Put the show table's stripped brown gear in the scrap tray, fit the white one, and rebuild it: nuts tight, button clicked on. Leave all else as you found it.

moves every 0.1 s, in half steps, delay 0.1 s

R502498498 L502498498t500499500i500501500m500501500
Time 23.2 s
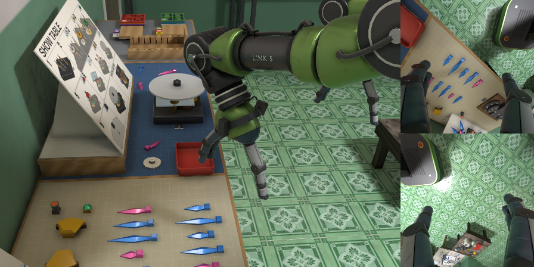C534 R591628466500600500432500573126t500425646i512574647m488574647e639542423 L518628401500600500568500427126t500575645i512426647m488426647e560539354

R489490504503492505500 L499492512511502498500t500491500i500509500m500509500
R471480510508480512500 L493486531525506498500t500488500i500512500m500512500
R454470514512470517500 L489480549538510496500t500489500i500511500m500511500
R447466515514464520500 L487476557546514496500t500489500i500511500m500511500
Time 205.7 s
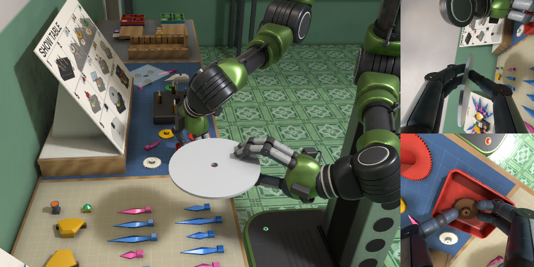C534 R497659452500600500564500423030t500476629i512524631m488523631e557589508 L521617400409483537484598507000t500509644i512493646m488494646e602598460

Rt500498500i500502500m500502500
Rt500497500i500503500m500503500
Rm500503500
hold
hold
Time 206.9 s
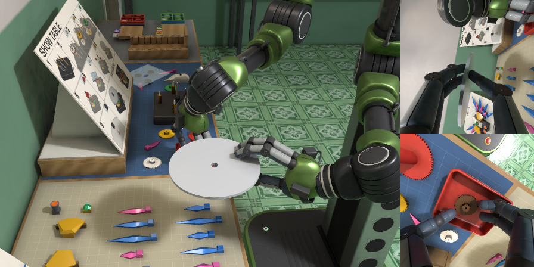C534 R497656452500600500564500423037t500472630i512526631m488527631e557589509 L521617400409483537484598507000t500509644i512493646m488494646e602598460

R464442496500496500500
R427460489500494500500t500497500i500503500m500503500
R396482487500492500500
R387500484500490500500
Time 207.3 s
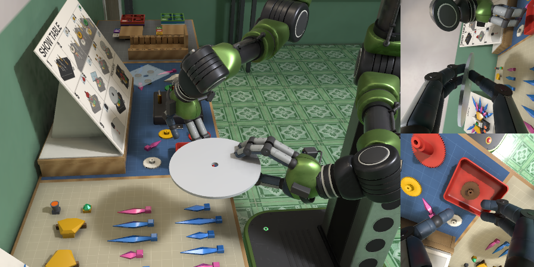C534 R490648451500600500566500425044t500469630i512530631m488530631e555588507 L522617400409483537484598507000t500509644i512493646m488494646e602598460

R403522486500490500500
R428538490500490500500
R460544495
R484540500
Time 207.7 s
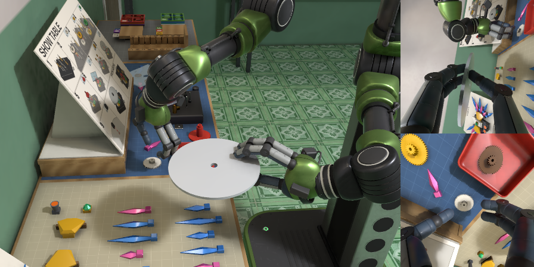C534 R475651448501600500569500428044t500469630i512530631m488530631e543578499 L521618400409483536484598507000t500509644i512493646m488494646e602598460

R498526502
R502514502
hold
hold
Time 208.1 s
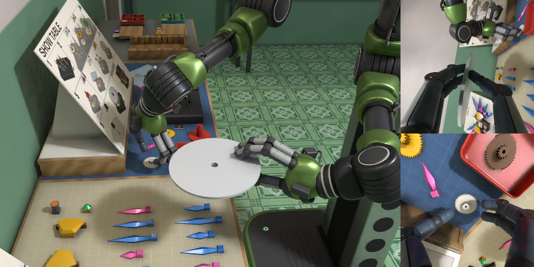C534 R473656448501600500570500429044t500469630i512530631m488530631e540575497 L521617400409483536484598507000t500509644i512493646m488494646e602598460

hold
R502512502
R502526502500498502500
R500528502
R500522502
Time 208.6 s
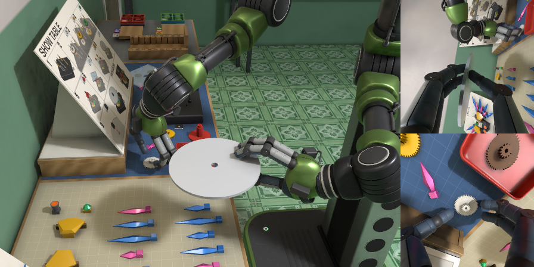C534 R473658448500600500571500429044t500469630i512530631m488530631e539574497 L521617400409483537484598507000t500509644i512493646m488494646e602598460

R502512502
hold
hold
Rt500505500i500496500m500496500
